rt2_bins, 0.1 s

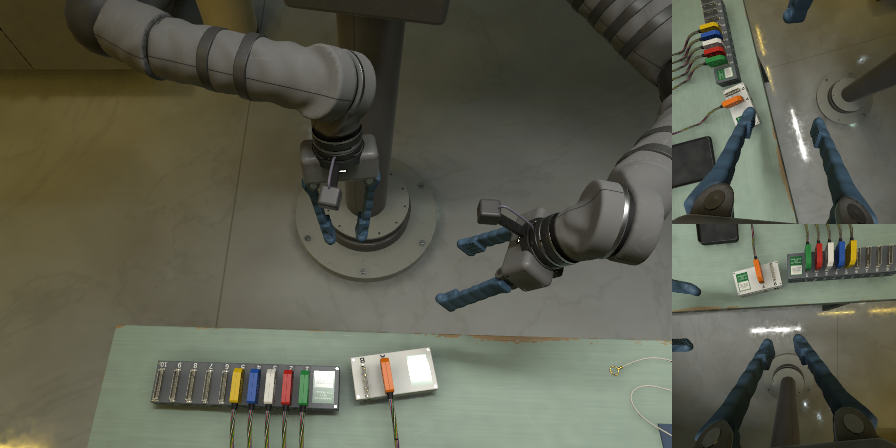R 543 61 222, 28 9 -96, 29 -96 -1, 31. L 567 242 196, 1 -50 -87, -97 21 -14, 88. Camera 851 144 892, -42 -13 -90, -22 98 -4

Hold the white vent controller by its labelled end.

0 138 135 122 129 125 130 192 137 130 121 123 130 141 74
